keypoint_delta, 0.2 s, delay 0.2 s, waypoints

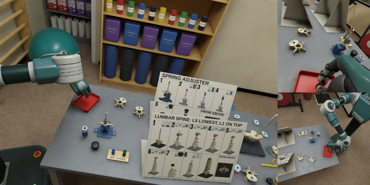R -169 766 776, 19 96 21, 72 1 -70, 8, tips 15 34 124, 23 56 125, 6 57 126, -10 42 56, -22 42 51. Base. Camera 846, 11 67 73, 99 -16 0

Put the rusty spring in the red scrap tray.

R500499500505500495494500506t500508498i499496499m500495498r500500500l500500500 B500500500
